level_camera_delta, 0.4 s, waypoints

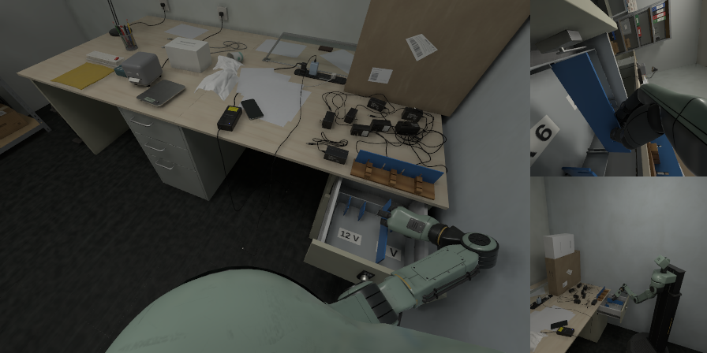R 445 730 374, 10 78 61, -91 -17 37, 0, tips 19 45 148, 30 63 150, 8 65 150, -13 52 67. Base. Head -18 52. Camera 858, 0 79 62, 100 0 0

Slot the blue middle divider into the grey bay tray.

R499507500498500498500t502514496i498493497m500495498r500500500 B500500500
